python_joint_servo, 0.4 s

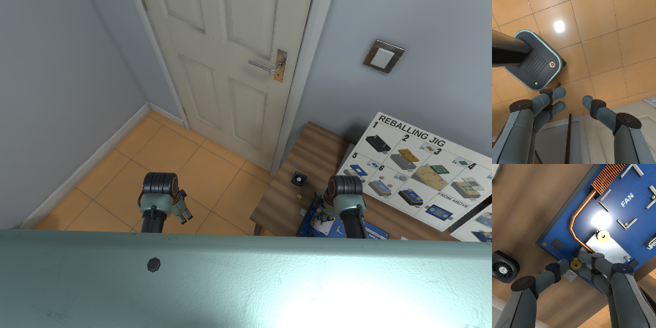R joints -13 4 94 4 -80 167, 335 -260 48, 1 0 -100, -97 -23 -1, 13, tips 0 -16 145, 12 15 146, -12 14 146. L joints -18 -3 104 -4 -88 -140, 307 231 82, -3 3 -100, 77 64 -1, 24, tips 0 21 145, 12 -20 147, -12 -20 146. Torso joints 932. Base. Camera 113 1 872, 44 1 -90, 3 -100 0
right.servo_j([-0.231, 0.070, 1.640, 0.073, -1.402, 2.910])
right.gripper.move(0.013)
right.move_thumb(0.000, -0.016, 0.145)
right.move_index(0.012, 0.015, 0.146)
right.move_middle(-0.012, 0.014, 0.146)
left.servo_j([-0.311, -0.046, 1.816, -0.070, -1.537, -2.452])
left.gripper.move(0.024)
left.move_thumb(0.000, 0.021, 0.145)
left.move_index(0.012, -0.020, 0.147)
left.move_middle(-0.012, -0.020, 0.146)
torso.move(0.932)
base.move(0.000, 0.000, 0.000)

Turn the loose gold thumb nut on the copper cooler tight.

right.servo_j([-0.232, 0.069, 1.650, 0.075, -1.417, 2.261])
right.gripper.move(0.015)
right.move_middle(-0.012, 0.015, 0.146)
left.move_middle(-0.012, -0.020, 0.147)
